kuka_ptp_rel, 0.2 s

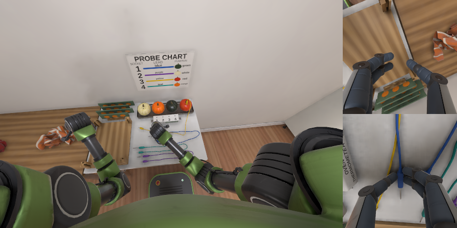R joints -42 2 98 158 64 36, 451 63 877, 2 4 -100, -98 -18 -3, 10, tips 0 -13 146, 12 14 147, -12 13 147. L joints 28 2 125 150 84 25, 418 493 1044, 0 20 -98, 45 88 18, 26, tips 0 22 145, 12 -21 147, -12 -21 147. Torso joints 709. Base. Camera 100 -6 1702, 54 -5 -84, -10 -100 0

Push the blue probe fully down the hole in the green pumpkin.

R: PTP_REL {A1 0.03, A2 0.02, A3 -0.06, A4 0.02, A5 -0.03, A6 -0.02}
R: GRIP(0.0)
R: SET_thumb({thumb_x 0.0, thumb_y -2.1, thumb_z -0.2})
R: SET_middle({middle_x 0.0, middle_y 2.8, middle_z -0.2})
L: PTP_REL {A1 -0.02, A2 0.04, A3 -0.06, A4 -0.02, A5 0.00, A6 0.01}
